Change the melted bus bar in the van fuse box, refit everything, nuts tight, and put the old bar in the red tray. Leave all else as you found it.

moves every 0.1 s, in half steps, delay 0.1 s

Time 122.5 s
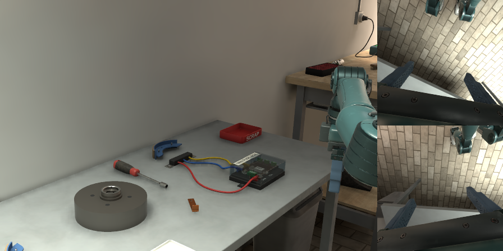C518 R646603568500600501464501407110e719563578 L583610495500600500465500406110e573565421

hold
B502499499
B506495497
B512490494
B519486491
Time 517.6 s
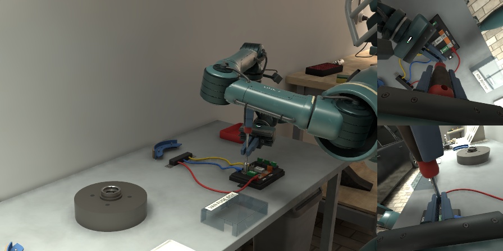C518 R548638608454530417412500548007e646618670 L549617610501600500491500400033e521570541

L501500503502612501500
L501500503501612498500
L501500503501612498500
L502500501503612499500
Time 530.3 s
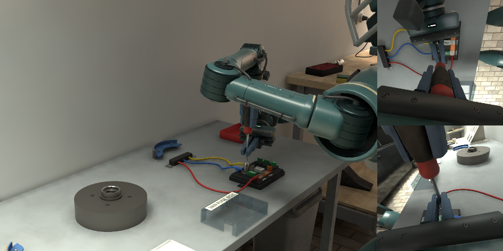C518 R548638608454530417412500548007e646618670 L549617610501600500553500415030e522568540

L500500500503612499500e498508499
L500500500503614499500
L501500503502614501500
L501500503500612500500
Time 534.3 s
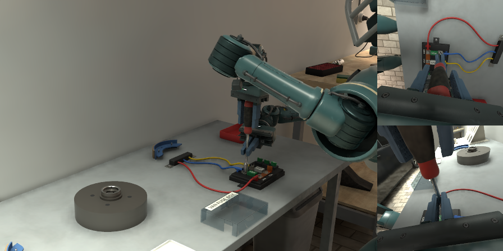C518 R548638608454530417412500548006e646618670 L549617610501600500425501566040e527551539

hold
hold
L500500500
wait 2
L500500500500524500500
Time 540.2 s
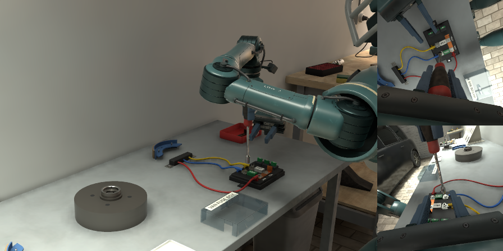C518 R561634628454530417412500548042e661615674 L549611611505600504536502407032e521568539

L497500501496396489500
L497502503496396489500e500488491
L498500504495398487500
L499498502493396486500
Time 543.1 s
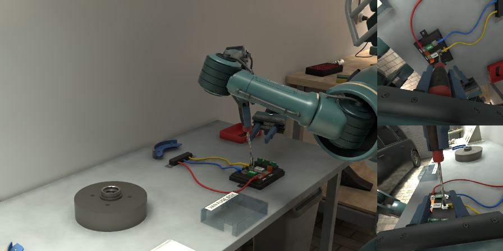C518 R561634628454530417412500548042e661614674 L548617612521597516481488597032e520561530

R498502495 L504502502
R493504490 L507500505500502500500
R490506483 L510498507500514504500
R488508477 L514496508501520507500
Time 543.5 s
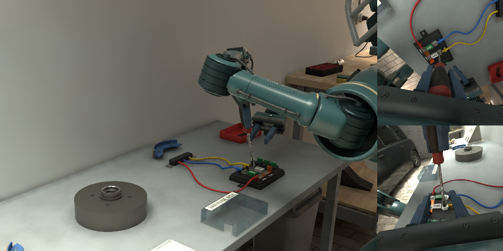C518 R560634627454530417412500548042e660615674 L548618612520597515482488598032e521561531

R486510472 L516496514493490506500
R484510471 L519496517485460504500
R486508472499500502500 L521496518489490510500
R487508475499502502482 L523496517494530515500
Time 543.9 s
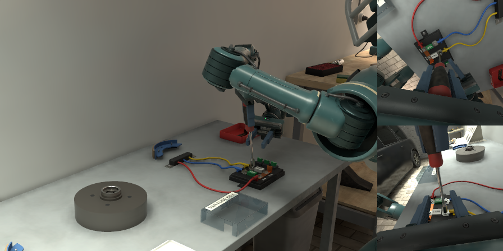C518 R557636621454530416412500548042e657617673 L551617615513599509476494597032e524557538

R491506481 L521496516492510514500
R494504489 L518498514490474513500
R498502495 L509500509495482507500
R499500497500500500483 L503500503499508502500
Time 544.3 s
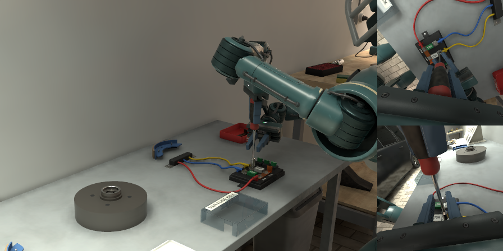C518 R555638617453529417413499549024e655618671 L555616618501600500478500597032e530553548

R498500499 L500500500501512498500
hold
hold
hold
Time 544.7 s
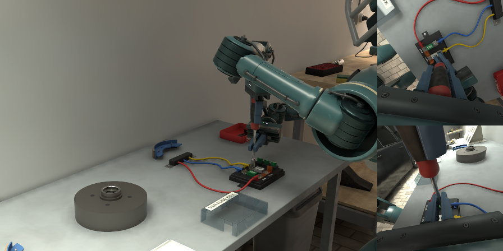C518 R555638616453529417413499549006e655618671 L556617619501600500481501598032e530553548

hold
R502500501500500500496 L500498500500524500500
L502498501502552501500
R500500500500500500497 L500500500503580499500
L500500500503604499500
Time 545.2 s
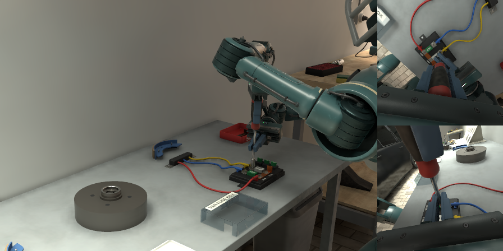C518 R555638616453529417413499549006e655618671 L556616618500600500508500600032e530554549

L502500501503614499500e495514502
L502500501502616501500
R502500501500498500508 L502498501502618501500
L500498500503616499500
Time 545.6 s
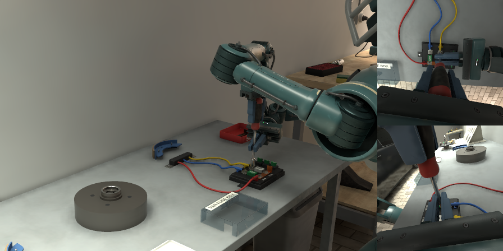C518 R555638616453529417413499549007e655618671 L556617618500600500580500559032e528558549

R500500500500500500500 L500498500503616499500
L500498500503616499500
L500500500503616499500
L499500502503616499500
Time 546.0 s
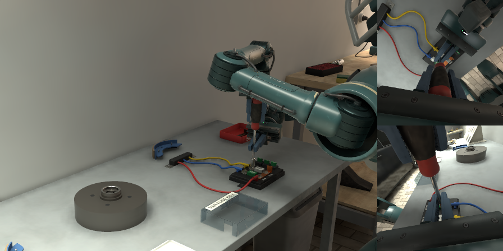C518 R555638616453529417413500549007e655618671 L556616618501600500597500476032e527563549

L501500503503614499500
L501500503502614501500e497512501
L502500501503618499500
L499500502503616499500
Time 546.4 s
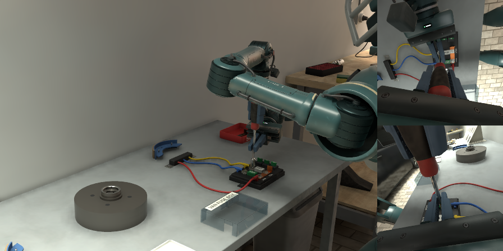C518 R555638616453529417413500549007e655618671 L556617618501600500543500410032e526566549

L499500502503614499500
L499500502503614499500
L501498503503616499500e499506502
L501498503503616499500
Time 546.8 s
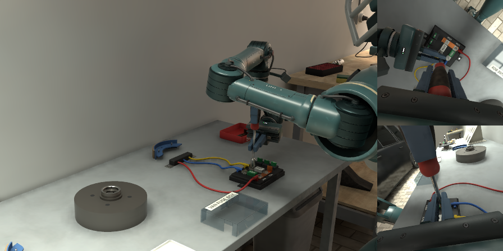C518 R555638617453529417413500549007e655618671 L556617618501600500458501409032e525570550

L501498503503616499500
L501500503503616499500
L501500503503614499500
L502500501502608501514
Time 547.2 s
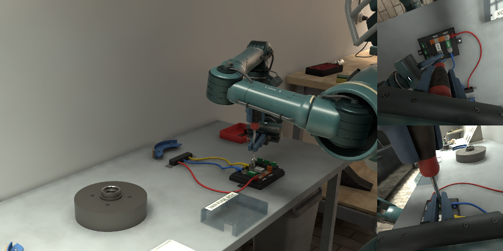C518 R555638617453529417413500549007e655618671 L556617618501600499403501474032e525572551

L502500501502568501500
hold
hold
L500500500501492498500
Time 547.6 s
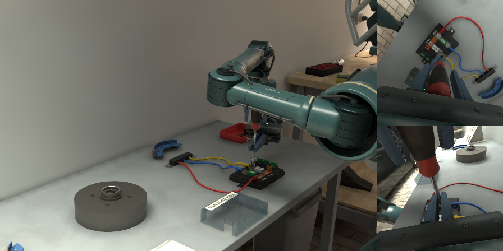C518 R555638616453530417413499549007e655618671 L556616619501600500401501515046e525573551

L500500500500450500500
L500500500500406500500
L500500500500388500500e502482496
L500500500498386499500
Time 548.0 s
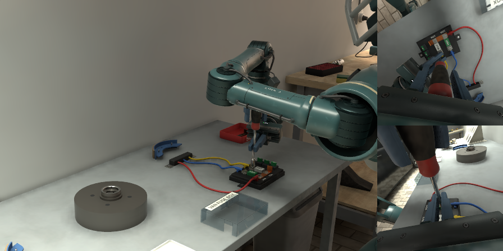C518 R555638616453530417413499549007e655618671 L556617619501600500405501468046e525573551

L500500500498382499500
L500500500500384500500
L501500498500384500500
L501500498498384499500
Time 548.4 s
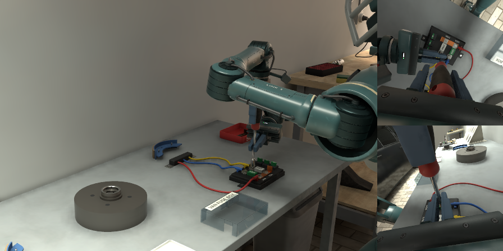C518 R555638616453530417413499549007e655618671 L556617619500600500465500406046e526569550

L500500500499384497500
L499500502500384500500
L498500499500382500500
L500500500500384500500e502480495
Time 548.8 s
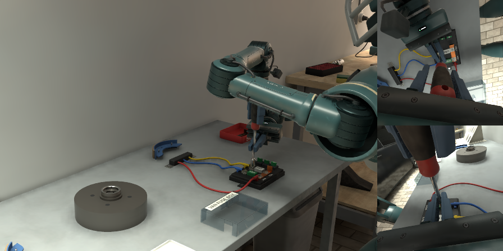C518 R555638616453530417413499549007e655618671 L556617619501600500551500414046e526567550

L500500500498386499500
L500500500498384499500
L501500498500382500500
L501500498500384500500
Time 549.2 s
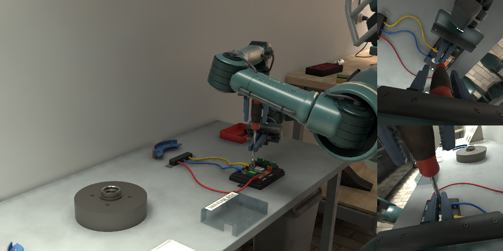C518 R555638616453530417413499549007e655618671 L556617619501600500599499485046e527563549

L500500500498384499500
L499500502498382499500e507478499
L500500500500384500500
L501500498500384500500
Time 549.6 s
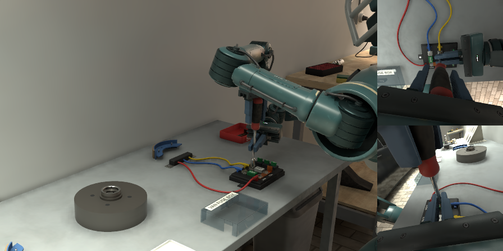C518 R555638616453530417413499549007e655618671 L556617619501600500575499567046e528560549

L500500500498382499500
L500500500498382499500
L500500500500384500500e512470497
L501500498500386500500
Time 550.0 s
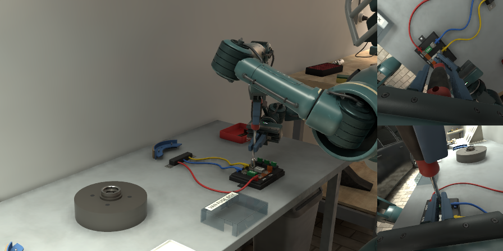C518 R555638616453530417413499549007e655618671 L556617618501600500495500600046e529555548

L500500500498384499500
L500500500498392499460
L500500500500432500460
L500500500500478500460
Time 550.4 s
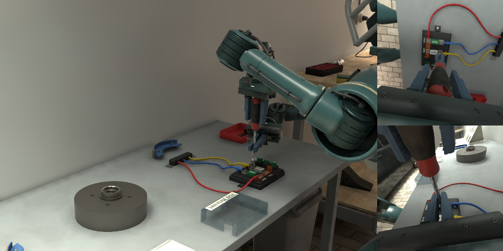C518 R555638616453530417413499549007e655618671 L556617618501600500424501565042e532549548

L500500500500498500463
L498500499500500500500
hold
hold
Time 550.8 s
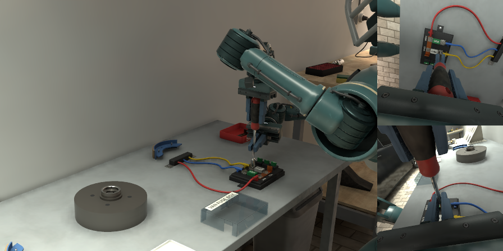C518 R555638616453530417413500549007e655618671 L556617618501600500422501562034e532549548

hold
L499500502500524500500
L501500503500550500500
L502500501500578500500
L502500501502600501500
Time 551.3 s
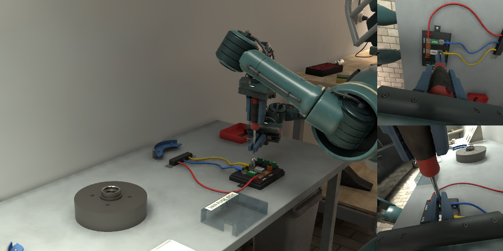C518 R555638616453529417413500549007e655618671 L556617618501600500434501575034e532550548

L500500500503608499500
L500500500501612498500
L500500500500612500500
L500500500500610500500
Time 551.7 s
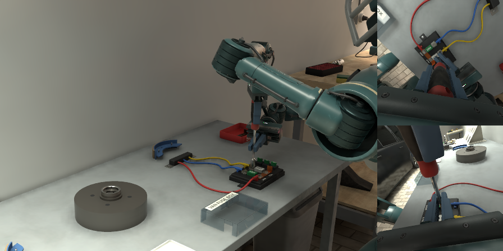C518 R555638616453529417413500549007e655618671 L556617618501600500509500600034e529555548

L500500500501612498500e495516502
Re498492504 L500500500501614498500
L500500500502612501500
L500500500502610501500
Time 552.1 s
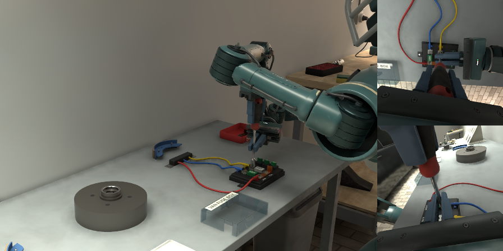C518 R555638616453529417413500549007e655618672 L556617618501600499580500559034e528559549

L499500502500612500500
L499500502500612500500
L499500502502612501500
L500500500502612501500
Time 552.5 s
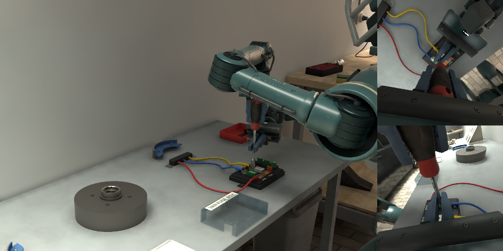C518 R555638616453529417413500549007e655617672 L556617619501600499598499479034e527564550

L499500502502612501500
L499500502502612501500e499506502
L499500502502612501500
L499500502502612501500
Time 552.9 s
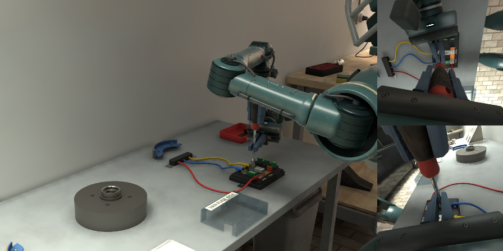C518 R555638616453529417413500549007e655617672 L556617618500600500549499413034e526567550

L499500502503612499500
L499500502503610499500
L501500503502612501500
L501500503502612501500
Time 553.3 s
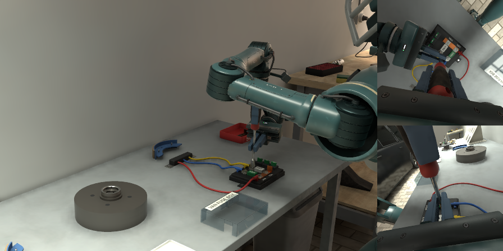C518 R555638616453529417413500549007e655617672 L556617618501600500467500406034e525570550

L499500502502612501500
L500500500503610499500
L500500500503612499500
L501500503502604501513
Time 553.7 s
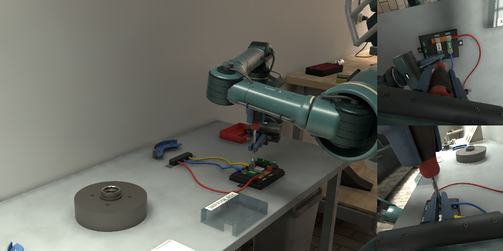C518 R555638616453529417413500549007e655617672 L556617618501600500407501462034e525572551

L501500503500564500500
hold
hold
L501500498500492500500e498494495
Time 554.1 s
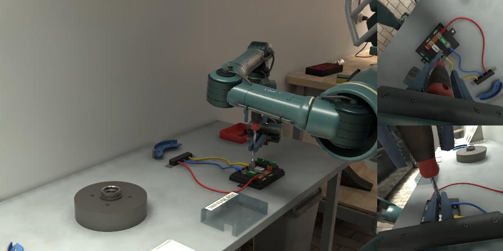C518 R555638616453530417413499549007e655617672 L556617619501600500401501511047e525574551

L500500500500450500500e500488496
L500498500500406500500
L500500500498388499500
L500500500498384499500
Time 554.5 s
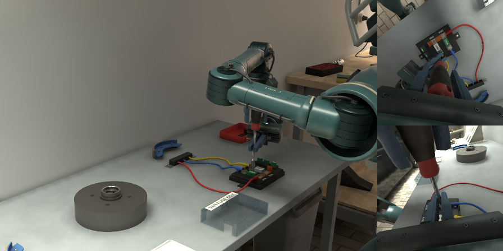C518 R555638616453530417413499549007e655618672 L556617619501600500403501475047e525572551

L500500500500384500500
L500500500500384500500
L498500499500382500500
L498500499500382500500e502482496
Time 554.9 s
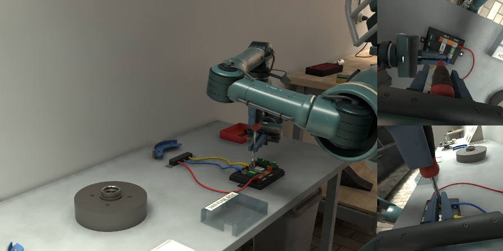C518 R555638616453530417413499549007e655617672 L556617619501600500457500410047e525570550

L501498498500384500500
L501498498499384497500
L500500500499384497500
L499500502500382500500
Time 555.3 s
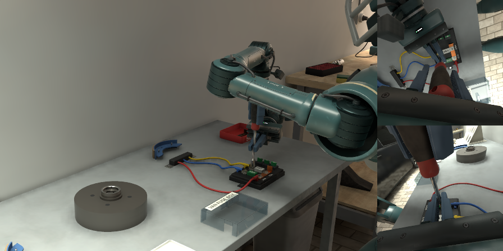C518 R555638616453529417413499549007e655617672 L556617618501600500543500410047e526567550

L500500500500384500500
L500500500500386500500e505480498
L500500500498382499500
L500500500498384499500
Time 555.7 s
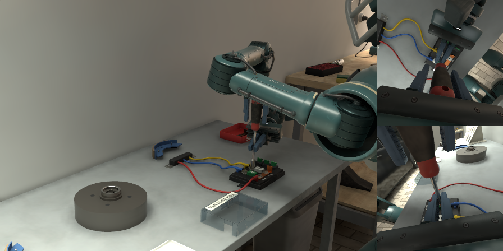C518 R555638616453530417413499549007e655617672 L556617618501600500597499477047e526564549

L500500500500384500500
L500500500500384500500
L501500498498384499500
L500500500498384499500e509474500
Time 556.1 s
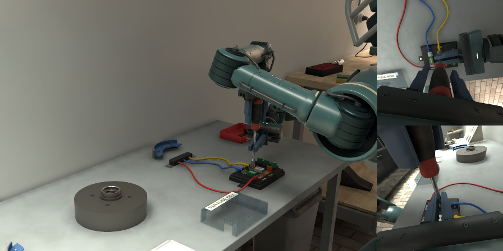C518 R555638616453530417413499549007e655618672 L556617618501600500580499561047e527560549

L500500500500384500500
L500500500500384500500
L500500500498384499500
L500498500498382499500
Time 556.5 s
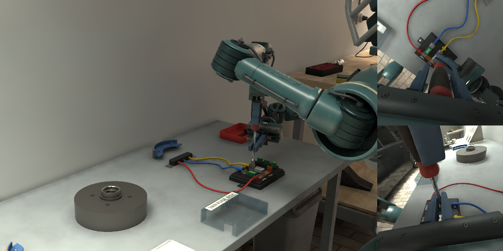C518 R555638616453530417413499549007e655617672 L556617618501600500504500600047e529555548

L500500500500382500500
L500500500500392500460
L501500498498432499460
L500500500500478500460
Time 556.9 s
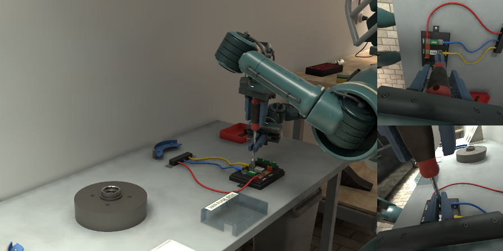C518 R555638616453530417413499549007e655617672 L556617618501600500426500567042e532550548

L500500500500496500466
hold
hold
L499500502500524500500
